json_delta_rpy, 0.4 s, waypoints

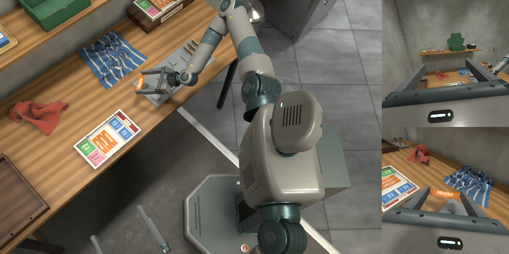R 511 -528 115, 85 -20 -49, -24 -97 0, 98. L 525 196 589, 51 -86 -7, -85 -52 11, 128. Base. Camera 409 314 1496, -9 -40 -91, -100 4 8

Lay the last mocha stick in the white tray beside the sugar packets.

{"right": {"position": {"x": 62.6, "y": 110.7, "z": -0.6}, "rotation": {"roll": 0.2, "pitch": 0.7, "yaw": 28.4}, "grip": 0.75}, "left": {"position": {"x": 0.2, "y": -0.2, "z": -0.1}}}
